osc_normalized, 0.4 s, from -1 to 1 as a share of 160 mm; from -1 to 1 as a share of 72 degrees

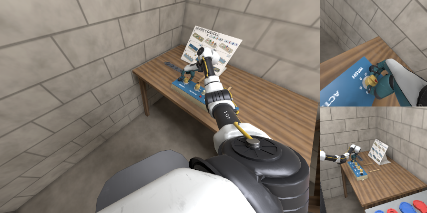R 570 -496 86, 1 0 -100, 83 55 1, 26, tips 15 25 124, 24 65 125, 6 66 125, -10 42 56, -22 41 51. Base. Head -25 52. Camera 77 -37 618, 53 -26 -81, -42 -91 1

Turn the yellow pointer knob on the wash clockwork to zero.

[0.001, -0.005, 0.007, 0.000, 0.000, 0.000, 0.18, -0.005, -0.105, 0.016, 0.005, 0.084, 0.008, 0.000, 0.078, 0.009, 0.003, -0.003, 0.013, -0.004, -0.001, 0.011, 0.000, 0.000, 0.000, 0.000, 0.000]
